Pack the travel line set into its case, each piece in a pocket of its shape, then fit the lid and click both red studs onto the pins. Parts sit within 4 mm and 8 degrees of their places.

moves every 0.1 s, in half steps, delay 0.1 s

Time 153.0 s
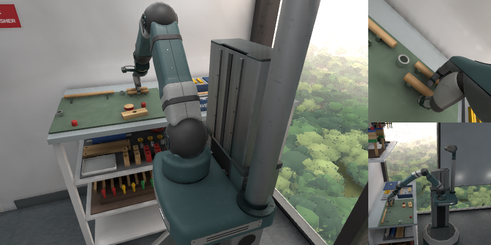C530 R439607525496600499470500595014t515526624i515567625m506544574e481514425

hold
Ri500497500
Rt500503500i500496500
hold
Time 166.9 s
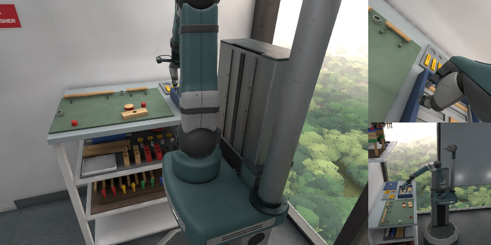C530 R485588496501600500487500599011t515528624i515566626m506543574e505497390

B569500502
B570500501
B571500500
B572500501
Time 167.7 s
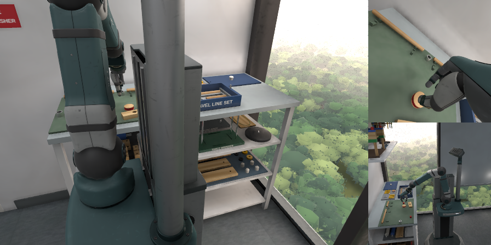C530 R426588476501600500487500599011t515528624i515566626m506543574e447497370

B562500500
B558500500
B553500501
B547500500
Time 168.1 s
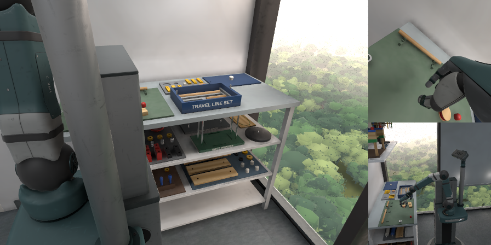C530 R401588467501600500486500599011t515528624i515566626m506543574e421497361

B542500500
B536500500
B530500500
B523500500
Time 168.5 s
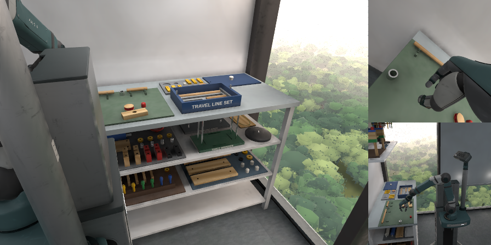C530 R384588461501600500486500599011t515528624i515566626m506543574e403497355

B516500500
B509500500
hold
hold
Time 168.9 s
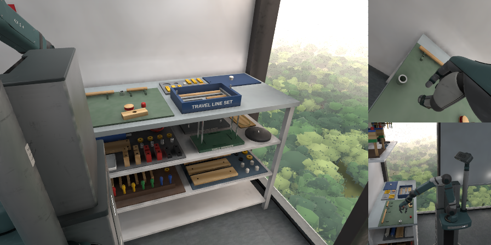C530 R378588459501600500486500599011t515528624i515566626m506543574e396497353

hold
hold
R499504533501498498500t500498500i500502499
R500510568501494496500
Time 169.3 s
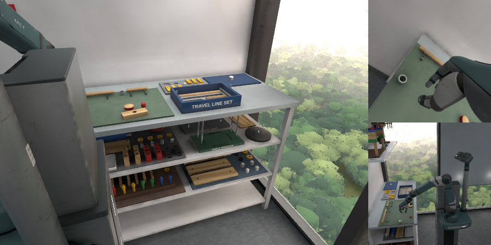C530 R378588460501600500486500599011t515528624i515566626m506543574e396497353

R500516589500492493500
R501516599503492492500i500501500
R500514604504492493500
R502516605503492492500
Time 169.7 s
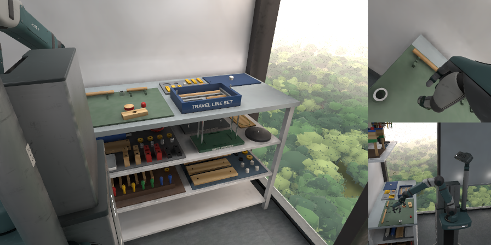C530 R379591480506600501481501598014t515526624i515567625m506543574e394502369

R500516604503490492500
R500516604506490492500
R500516601506490492500
R501518592504492493500
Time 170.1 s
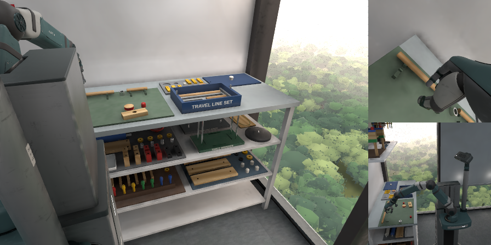C530 R379595503512599503474501597014t515526624i515567625m506543574e393512389

R501520573503494495500
R500520550502496497500
R499512526
hold
